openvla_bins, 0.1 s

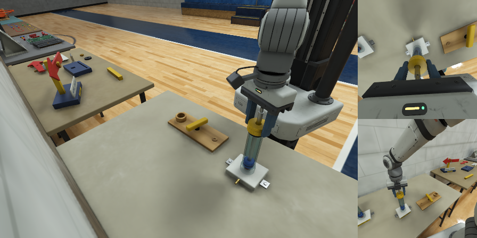R 200 16 479, 6 79 61, -41 -54 73, 48. Base. Camera 519, -7 -79 -61

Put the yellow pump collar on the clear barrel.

128 128 128 131 164 156 97 128 128 128
